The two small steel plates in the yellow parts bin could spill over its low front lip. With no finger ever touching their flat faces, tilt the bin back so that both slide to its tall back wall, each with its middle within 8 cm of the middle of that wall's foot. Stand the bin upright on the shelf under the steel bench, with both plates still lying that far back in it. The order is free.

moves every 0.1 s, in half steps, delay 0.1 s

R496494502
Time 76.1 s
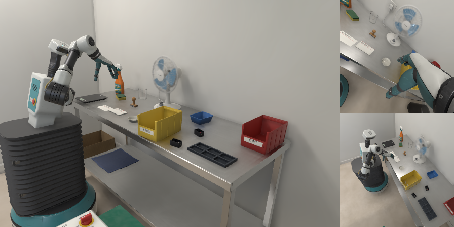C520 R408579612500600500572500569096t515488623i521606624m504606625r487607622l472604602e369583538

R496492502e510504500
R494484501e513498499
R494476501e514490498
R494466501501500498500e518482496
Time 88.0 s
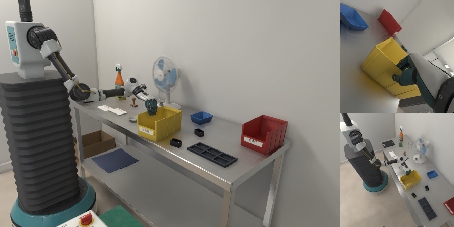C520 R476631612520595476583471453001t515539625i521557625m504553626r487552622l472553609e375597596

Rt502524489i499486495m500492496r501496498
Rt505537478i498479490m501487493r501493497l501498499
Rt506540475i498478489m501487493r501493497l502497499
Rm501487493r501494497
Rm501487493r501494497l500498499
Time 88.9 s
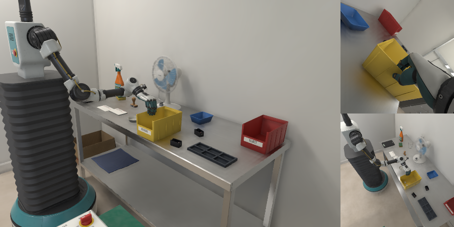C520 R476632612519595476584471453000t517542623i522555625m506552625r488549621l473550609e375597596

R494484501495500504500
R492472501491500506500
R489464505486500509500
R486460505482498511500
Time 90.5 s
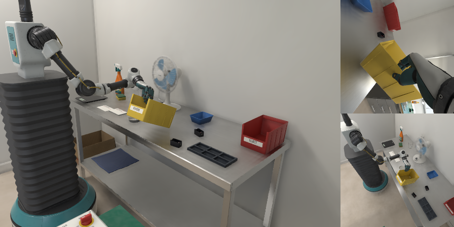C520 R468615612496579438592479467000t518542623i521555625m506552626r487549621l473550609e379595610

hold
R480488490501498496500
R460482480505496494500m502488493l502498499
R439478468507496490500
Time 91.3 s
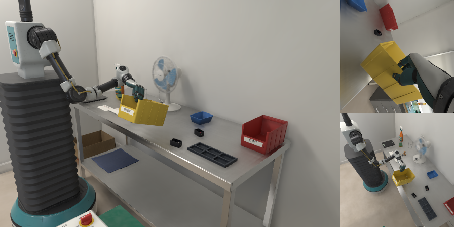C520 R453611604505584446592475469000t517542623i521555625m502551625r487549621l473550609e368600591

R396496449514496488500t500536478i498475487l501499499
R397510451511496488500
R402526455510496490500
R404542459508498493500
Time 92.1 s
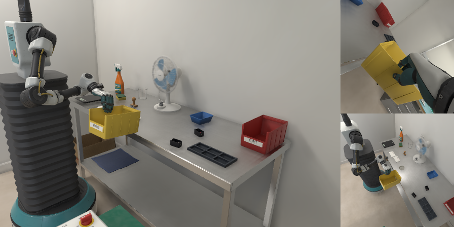C520 R414622585519590461590468469000t516542623i521555625m502551625r487549621l473550608e332591550

R437558478502500497500
R449546485
R459538488
R478520493t500536478r501496498l500499500
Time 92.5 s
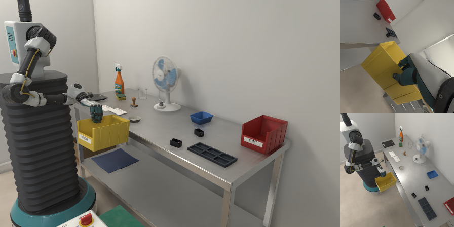C520 R401635580520591464589467468000t516542623i521555625m501550625r487549621l473550609e313587548

R493504500500500497500
hold
hold
hold
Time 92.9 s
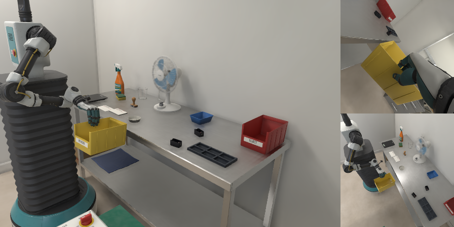C520 R398638579521591464589467468000t516542623i521555625m501550625r488549621l472550609e310586549

hold
Rt499536479m504486492l500498500
R501496506
hold
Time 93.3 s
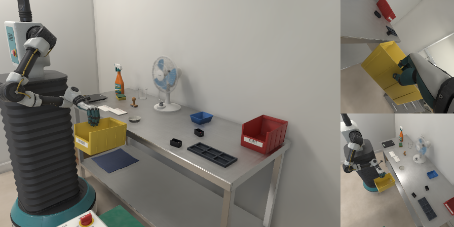C520 R398638578521591464589467468000t516542623i521555625m502551625r488549621l472550609e310586549

hold
hold
R500496503
R500500503
R500508503e505510494
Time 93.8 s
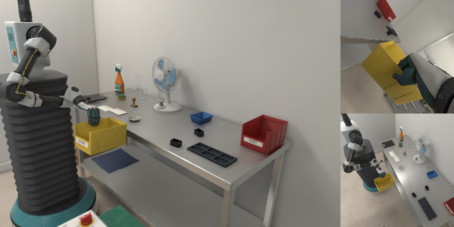C520 R398638579521591464589467468000t516542623i521555625m503551625r488549621l471549609e310586549

R500516503e505518494
R499524504e505528494
R499526504e505530494
R499534504e505536494
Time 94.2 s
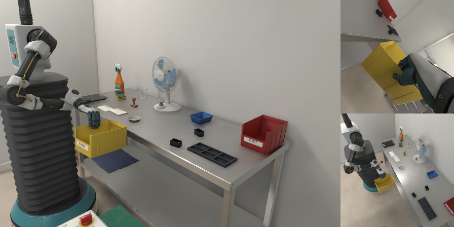C520 R398643579521591464589467468000t516542623i521555625m503551625r488549621l471549609e310590549

R499540502t498536479i498474487r501497499l502499499e505540494
R499546502e505542496
R500552503e503544500
R499548504e503542500
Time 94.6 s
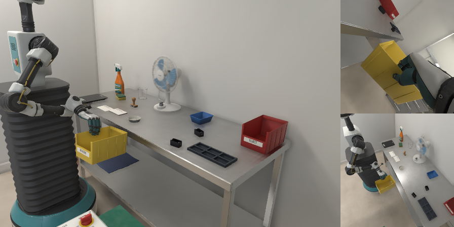C520 R398653579521591464589467468000t516541624i521555625m503550625r488549621l472550609e310599549

R499542504e504540498
R499538504498500499500e506538495
R500540503e506538495
R499542502e506538495
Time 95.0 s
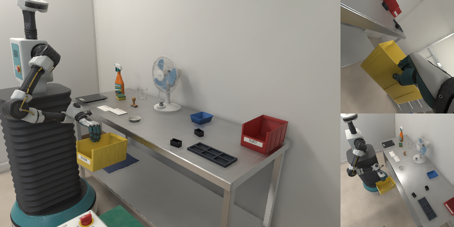C520 R398663579521591464589467468000t516541624i521555625m503550625r488549622l472550609e310608549

R499542502e505538496
R500542503e507538498
R500542503e507536498
R499540504497500500500e507536498
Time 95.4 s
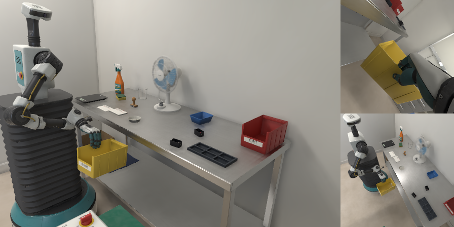C520 R398672579521591464589467468000t516541624i521555625m503550625r488549622l472550609e311616549

R498540503e507536498
R499542502e507536498
R499542502t497536479i498475486l502498499e508534496
R500542503e507534498
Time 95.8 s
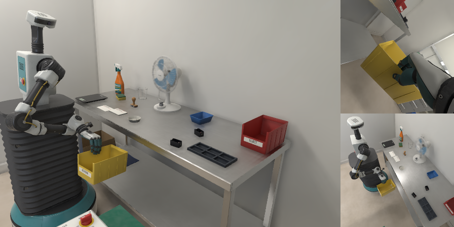C520 R398683579520591464589468469000t516541624i521555625m503550625r488549622l472550609e312624549

R500540503e507532498
R500538503e507532498
R499540502e507532498
R499538502e507532498
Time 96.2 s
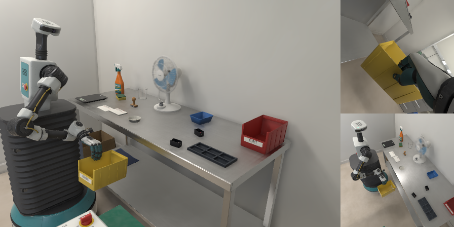C520 R398692579520591464589468469000t515541624i521555625m503550625r488549622l472550609e313631549

R499542502e508532499
R499540502e510532497
R499540502e510532497
R499540502e510532497
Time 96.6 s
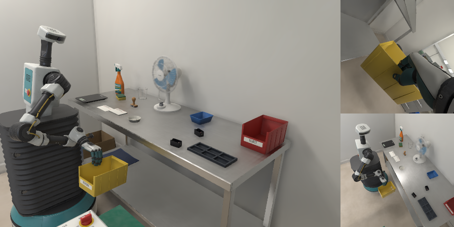C520 R398702578520591463589468469000t515541624i521555625m503550625r488549622l472550609e314638548

R499544502e510534500
R500544503e511534498
R500544503e513534499
R499542502e514532498
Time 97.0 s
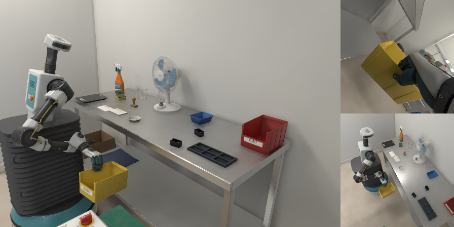C520 R398712579520591463589468469000t515541624i521555625m503550625r488549622l472550609e316645548

R499542502e514530498
R499542502e514530498
R499542502e517530497
R499544502e516530499
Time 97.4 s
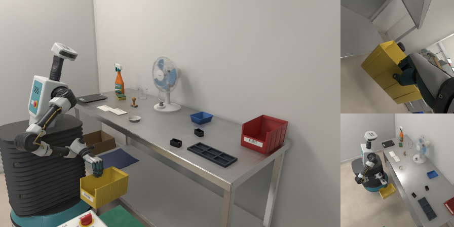C520 R398721579520591463589468469000t515541624i521555625m503550625r488549622l472550609e319652548

R500544503e518530499
R499540502e521526495
R499532502e526518492
R499524502e526514492
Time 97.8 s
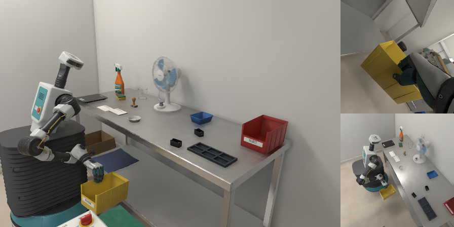C520 R398731579520591464589468469000t515541624i521555625m503550625r488549622l472550609e322658547

R499518502500500497500e517512497
R500512503e507510500
Rt496535479i499474486m502486491l501498499e502506501
hold
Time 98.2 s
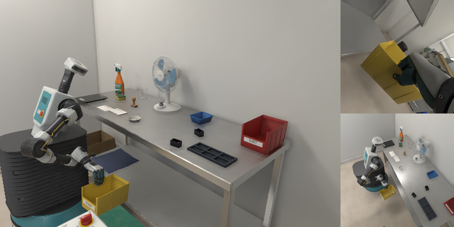C520 R398735579521591464589468469000t515541624i521555625m503550625r488549622l472550609e326660546

hold
R509508514500496497500m500489493r500497499
R519518531500490497500
R530526547500484497500
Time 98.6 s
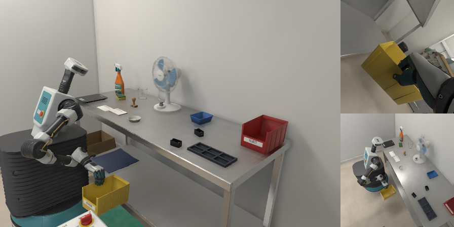C520 R400736581522591465590467470000t515541623i520554625m503550625r488549622l472549609e326662547

R537530557500482497500t498536480m503484490
R546538569501478498500
R550542577501474498500
R556542583501470498500m501488493
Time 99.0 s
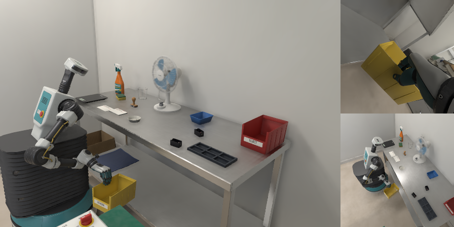C520 R408744594527591469593467483000t515541624i520554625m505550625r488549622l471549609e323676555

R554540585501470498500m500489494
R556538586503470500500
R555536587503468500500t498536479m503485491
R557534589501466498500
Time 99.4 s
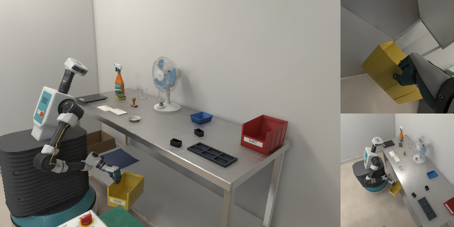C520 R420754612532592477595467502000t514541624i520554625m503551625r487549622l471549609e326692567

R554532585501468498500m502487492
R554532585501468498500
R552534581503470500500
R550536574504472498500
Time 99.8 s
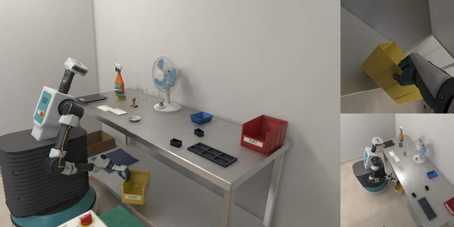C520 R431760628536592484592467521000t514541624i520554625m503550625r487549622l471549609e334703578

R544536565504476498500m502486492
R537538554502482497500
R531538542503486500500
R525538531503492500500m500490494
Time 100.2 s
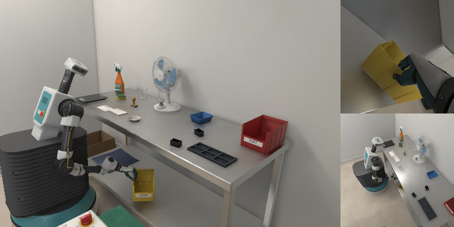C520 R441771644538592493587467537000t515541624i520554625m506551626r487549622l471549609e342710588

R518536523504494498500
R511530515504498498500m498491495l503498499
R508524509
R508516506
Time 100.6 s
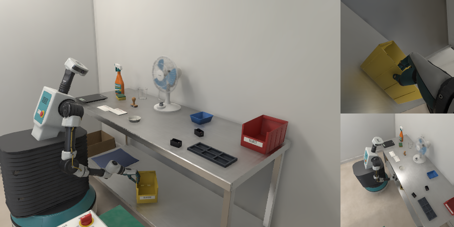C520 R445778648538592496586466539000t514541624i520554625m507551626r487549622l471550609e348713593

R506512505501500498500t499536480m501487492r501496498
R502506501t499535480m502486491
R500500500501500498500
Rm500488493l502499499
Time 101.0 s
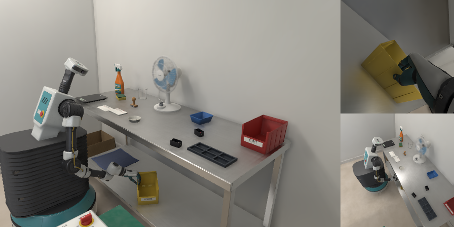C520 R446782649538592497586466538000t514541624i520554625m505551626r488549622l472550609e350714595

hold
hold
R497498500500500500500t498519492i500486494m498493497r500498499l501499500
R499496502t499500500i499500500m498499500r500501500l499500500
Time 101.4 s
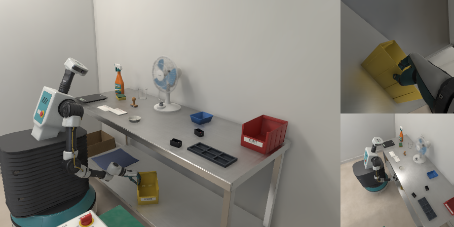C520 R446782649538592497586466538000t515541624i520554625m508551626r488549622l473550608e351714595

Rt499498500i499502500m498502500r500502500l499502500
R499494502t499496500i499504500m500504500r500505500l500503500
Rt500490500i500510500m500511500r500516500l500516501
R498490499t500475500i501525499m499527499r500526500l500523501
